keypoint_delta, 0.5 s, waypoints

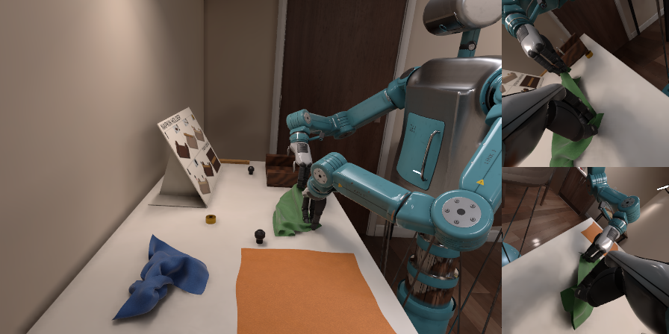R 188 364 987, 0 100 0, -2 0 -100, 0, tips 16 38 124, 17 50 125, 4 47 125. L 195 421 826, 0 100 0, 17 0 -99, 8, tips 15 -32 125, 21 -56 125, 4 -52 126. Base. Camera 436, 1 30 95, 100 -4 0

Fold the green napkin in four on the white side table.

R499500500501501505501500496t501515494i503487495m501497498 L500505499500501508503501493t500490499i500509499m500505499 B500500500
